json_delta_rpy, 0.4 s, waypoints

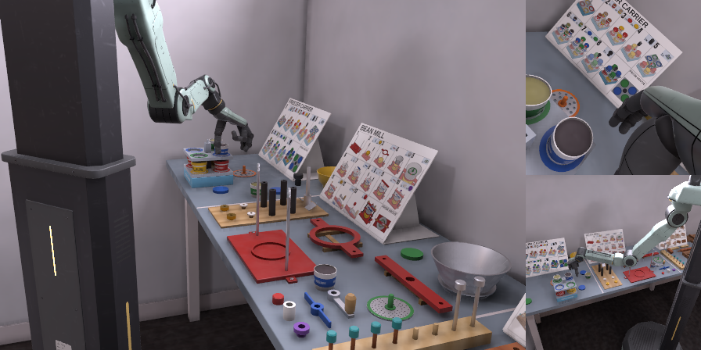R 752 120 150, 0 0 -100, 84 -55 0, 88, tips 20 2 149, 31 108 150, 8 108 150, -13 49 79. Base. Camera -830 -785 600, 86 42 -29, 45 -90 2

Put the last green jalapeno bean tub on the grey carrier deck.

{"arm": {"position": {"x": -33.7, "y": -91.4, "z": -41.1}, "rotation": {"roll": 0.3, "pitch": -0.3, "yaw": 25.3}, "grip": 0.77, "thumb": {"thumb_x": 0.0, "thumb_y": 0.3, "thumb_z": 0.0}, "index": {"index_x": -0.1, "index_y": 0.3, "index_z": -0.1}, "middle": {"middle_x": 0.0, "middle_y": 1.5, "middle_z": 0.1}, "ring": {"ring_x": 0.0, "ring_y": 0.0, "ring_z": 0.3}}}
